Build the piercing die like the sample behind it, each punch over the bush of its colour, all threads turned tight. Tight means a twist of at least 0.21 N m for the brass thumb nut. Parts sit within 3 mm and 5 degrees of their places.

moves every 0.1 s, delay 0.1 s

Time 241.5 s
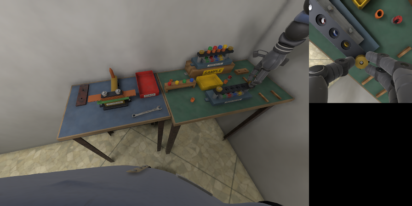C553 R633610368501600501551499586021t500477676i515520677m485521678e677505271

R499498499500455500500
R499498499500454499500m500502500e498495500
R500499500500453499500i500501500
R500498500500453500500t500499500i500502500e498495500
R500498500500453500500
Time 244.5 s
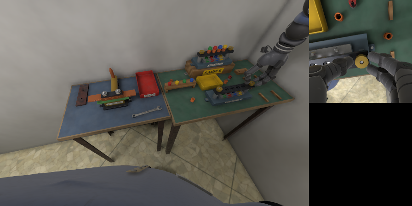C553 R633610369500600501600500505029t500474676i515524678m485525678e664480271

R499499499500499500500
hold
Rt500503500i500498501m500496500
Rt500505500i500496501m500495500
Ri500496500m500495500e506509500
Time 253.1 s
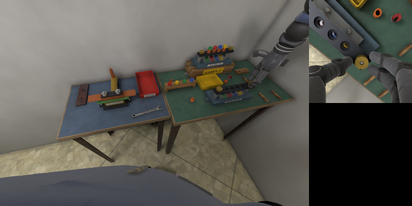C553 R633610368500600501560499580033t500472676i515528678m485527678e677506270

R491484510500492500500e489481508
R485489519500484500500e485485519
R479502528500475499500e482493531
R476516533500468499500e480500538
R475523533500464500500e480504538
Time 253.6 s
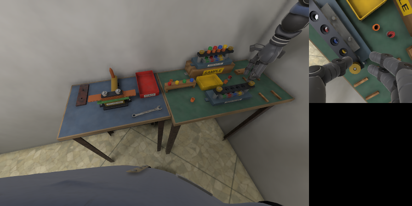C553 R628606377500600501539499592033t500472676i515528678m485527678e670497279

R478525529501465500500e484510534
R481525523501471500500e489516528
R486524517501479500500
R492519509501488500500
R496511503501495500500
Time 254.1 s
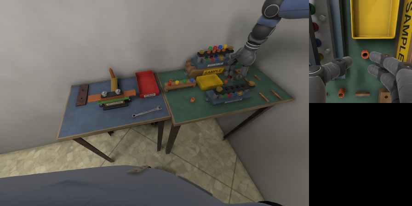C553 R617621391500600500482500598033t500472676i515528678m485527678e661501296

R498504500501498500500
R499500499
hold
hold
R500507500t500504501i500495500m500494500
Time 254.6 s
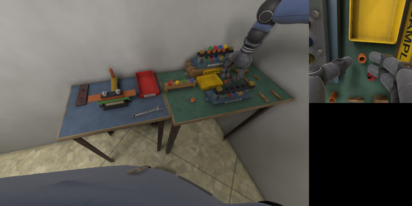C553 R616624392500600501477499597033t500472676i515528678m485527678e661503298

R500514500
R500514499t500504500i500495500m500494500
R499508499t500506500i500495500m500494500
R499503499t500506500i500495500m500494500
R499499499501500499500t500505500i500495500m500494500
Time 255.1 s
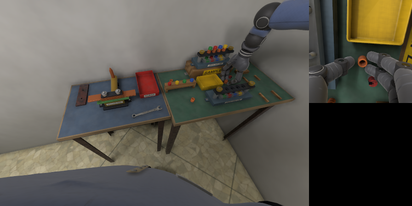C553 R616630392500600501477499597022t500477677i515522678m485520678e661507299

Rt500505500i500495500m500494500
Rt500505500i500495500m500494500
Rt500501500i500495500m500497500
Rt500504498i500497499m500497498
Rt500507496i500495497m500495497
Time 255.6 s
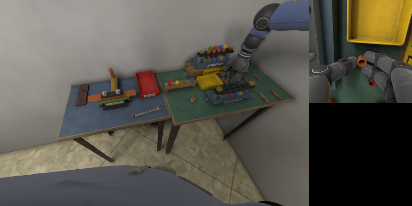C553 R616630392501600502477499597010t500482677i515516679m485514679e661507299

Rt500511495i500494496m500493496
Ri500493497m500493497
hold
R498493500t500509497
R499485499e499493498
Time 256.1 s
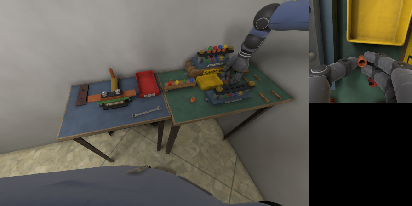C553 R616631392501600502477499597008t500484676i515516678m485513678e661507299

R500475494e501488492
R501468487e505486485
R503464477e509485477
R505465469e513486471
R506468463e515489467
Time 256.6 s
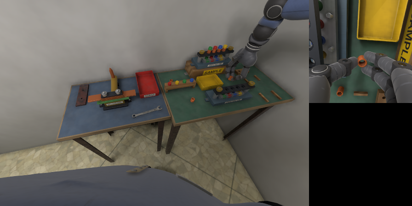C553 R618617387501600502477498597008t500484676i515516678m485513678e664499291

R506472461499500501500e516493466
R506481462e516498468
R505491467e514501473
R503501478
R501507490
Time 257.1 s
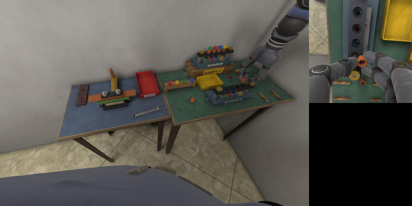C553 R621605367500600503477497597008t500484676i515516678m485513678e672495272

R499506497
hold
hold
hold
hold
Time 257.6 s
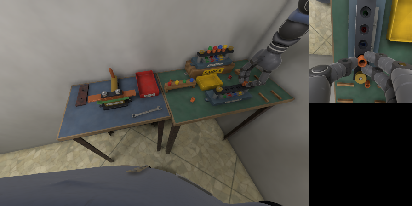C553 R622608365500600502477498597008t500484676i515516678m485513678e673497271

R499501499502500495500
R498503499505500490500
R496503499504500490500
R496502499503500493500
R498502499501500496500
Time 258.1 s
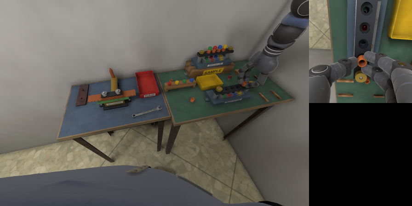C553 R622609365511599506477496597008t500484676i515516678m485513678e671495274

R499501499
R499501500500500501500
R499500499500500503500
R501500499499500508500
R502499501497500511500
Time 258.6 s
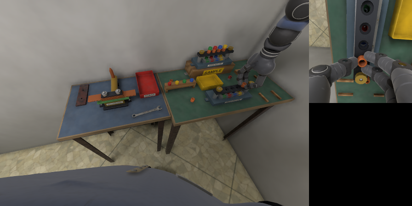C553 R622611364512599507477496597008t500484676i515516678m485513678e672496274

R502500500498500508500
R500500500
hold
hold
hold
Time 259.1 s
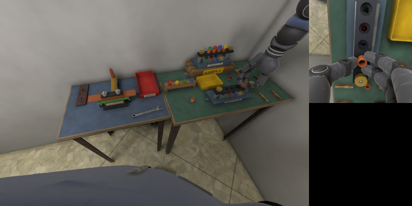C553 R622611365501600504477496597008t500484676i515516678m485513678e675499270

hold
Rt500504498i500496498m500497499
Rt500499500i500499500m500499500
Rt500498500i500501500m500501500
Rt500498500i500503500m500503500
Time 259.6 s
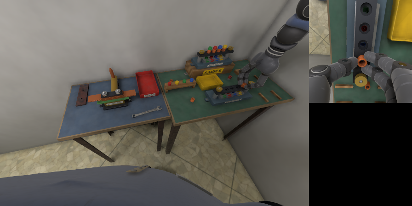C553 R622611365501600504477496597009t500483676i515516678m485513678e675499270

Rt500497500i500504500m500504500
Rt500492500i500509500m500511500
Rt500491500i500509500m500512500
Rm500509500
Ri500502500
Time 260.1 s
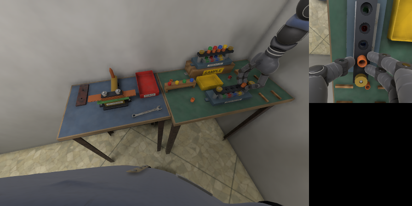C553 R622611365501600504477496597026t500475676i515525678m485523678e675500270

hold
Rt500499500
hold
R499495499
R499489499e498494498
R501481501499500500500
R505472503
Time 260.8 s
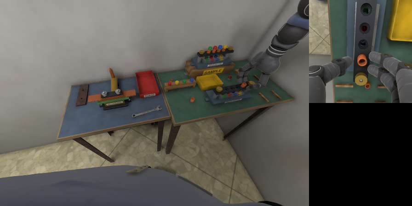C553 R622610365501600504477496597033t500471676i515527678m485527678e674498270

R516477508
R531492516499500500500
R539507520e500506507
R539516520499500500500e500509509
R536522518e500513512
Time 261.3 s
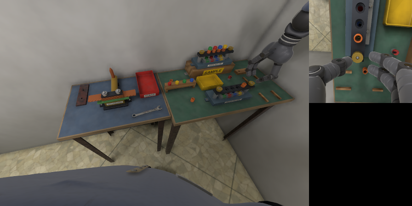C553 R635603371500600502477498597033t500471676i515527678m485527678e674496270

R533527517500500499500
R529529515
R521530511500500499500
R513526507
R505518503500500499500
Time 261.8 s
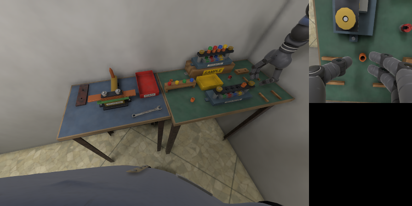C553 R652619380499600500477500597033t500471676i515527678m485527678e674504276

R500510500e499505506
R499503499
hold
hold
hold
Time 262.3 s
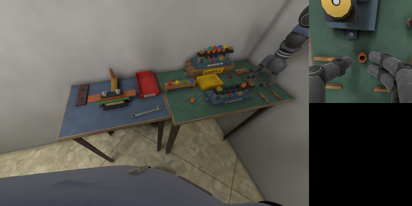C553 R654625381500600500477500597033t500471676i515527678m485527678e674506278

R497506500t500505500i500496500m500495500
R497514500
R498513499i500496500m500495500
R499508499t500505500i500496500m500495500
Ri500496500m500495500
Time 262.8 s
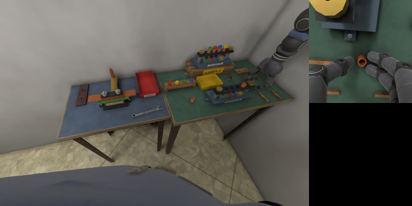C553 R654630381500600500477500597025t500476676i515523678m485522678e674509279

Rt500504500i500496500m500495500
Rt500504500i500496500m500495500
Rt500504500i500496500m500495500
Rt500504500i500496500m500495500
Rt500499500i500496500m500500499
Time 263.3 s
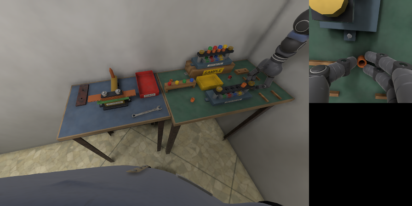C553 R654630381500600500477500597013t500482677i515517678m485516678e674509279

Ri500496500m500501499
Rt500504499i500499500m500496499
Rt500509497i500498498m500493498
Rt500508498i500499499m500494499
R498493499i500497498
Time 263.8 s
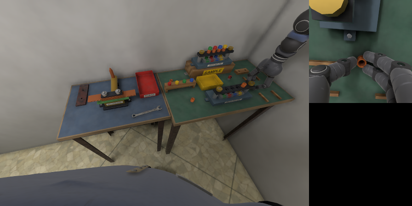C553 R654630381500600500477500597010t500483677i515515678m485515678e674509279

R498485499t500507498i500496499m500494498
R496475498500499499500e497489498
R493466497e496484496
R485460494500499500500m500493497e497483493
R477459490500498500500e497483492
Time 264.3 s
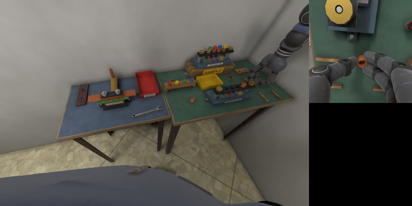C553 R652621380501600501476500597009t500484677i515516678m485515678e673504277

R471464486500498500500e497485493
R465470484499498500500t500508497i500495498m500492497e497487494
R461477482499497500500t500509496i500494498e497489496
R457482482499497501500m500491497e497491498
R456489481499498501500e498495500
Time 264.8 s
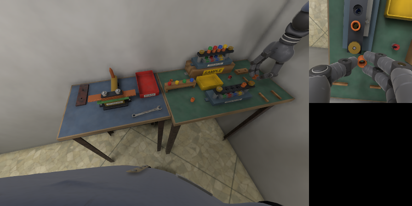C553 R636603373501600501472499596009t500484677i515515678m485515678e672495272

R457497480499498500500e498498502
R462506482e499502505
R470513486499499501500e500506506
R482516492t500507497i500495498m500492497e502509505
R493513497t500506497i500496498e503509503
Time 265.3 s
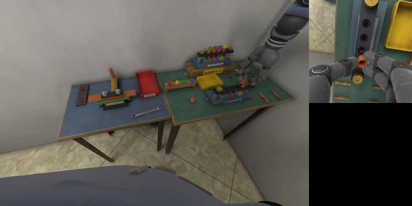C553 R616604364501600501469500595009t500484676i515515678m485515678e671493274

R498506499t500505498m500493498
hold
Rt500506498i500497499
hold
R498499500501500499500
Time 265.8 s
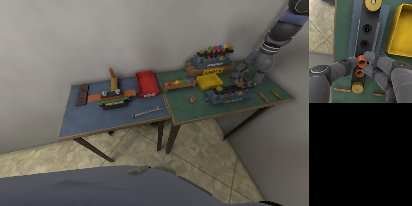C553 R614608363501600500469500595009t500483676i515515677m485515678e671495274

R497499499504500495500
R496500498506499491500
R496500498505499490500
R496502499502500492500
R497502500501501495500
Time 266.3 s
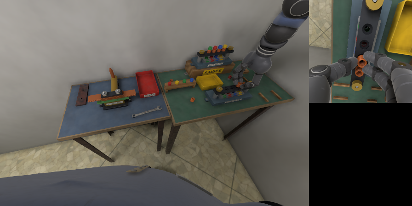C553 R613608363511599507468497595009t500483676i515515677m485515678e669493277

R498502499
R499501499500500501500
R500500499499500503500
R501499500498500508500
R502500501497500512500
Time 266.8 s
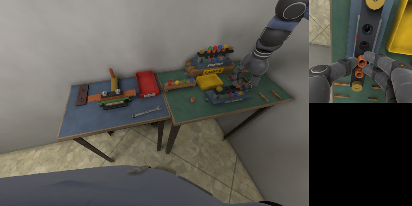C553 R613610363513599507469498595009t500483676i515515677m485515678e668493278

R503500500498500508500
R500500499500500503500
hold
R498498500
Rm500492497e499498500
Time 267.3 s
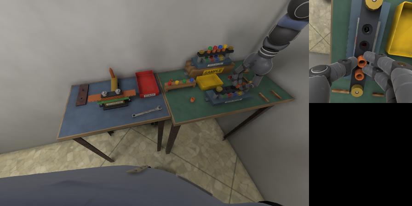C553 R614611363502600504469497595009t500483676i515515677m485515678e672497273

hold
hold
hold
hold
Rt500503499i500499500m500496499
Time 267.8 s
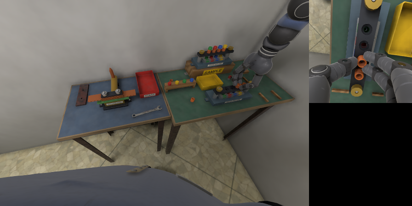C553 R614611363502600504469496595009t500483676i515515677m485514678e672496273

Rt500499500i500499500m500499500
Rt500498500i500502500m500502500
Rt500497500i500503500m500503500
Rt500497500i500505500m500504500
Rt500493500i500508500m500509500
Rt500492500i500508500m500510500
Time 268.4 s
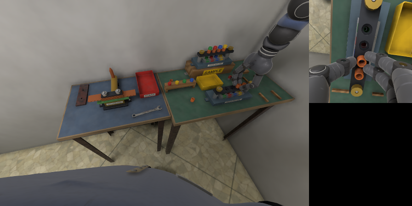C553 R614611363502600504469496595016t500480677i515518678m485517679e672496273

hold
hold
Ri500502501
hold
R499498499i500501500
R499495499
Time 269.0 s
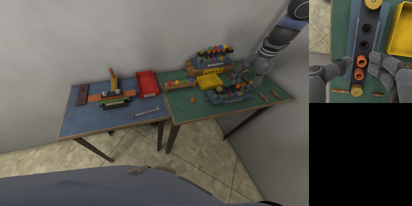C553 R614610363502600504469496595033t500472677i515527678m485527679e672496273

R499489499
R494483499500499500500
R485479498499497500500
R472481496499495500500
R460489494499493500500e487489515
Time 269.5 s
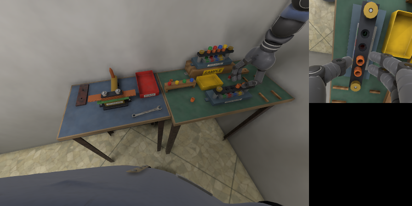C553 R609603363501600504466497594033t500472677i515527678m485527679e671493273

R453497493499490500500e484490521
R451501493499489500500e483493524
R452505492499488500500e483496525
R453507492499487500500e483498526
R453510493499488501500e482501527
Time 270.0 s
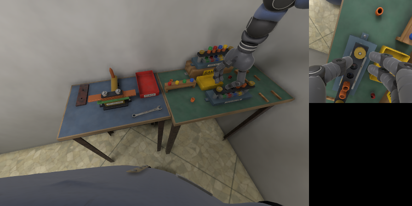C553 R585604359502600503448499585033t500472677i515527678m485527679e661487285

R453514493499488501500e481503529
R456517493499488501500e481505529
R457521493499489501500e480508531
R464525494499490501500e483513529
R473528495500492501500e488517524
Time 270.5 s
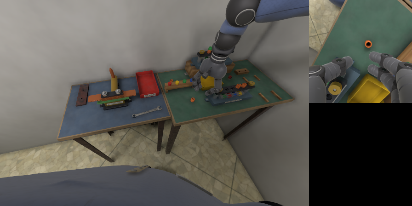C553 R561614355501600501430500571033t500472677i515527678m485527679e649488303

R484525497500495501500
R493518498
R498510499
R499503499
hold
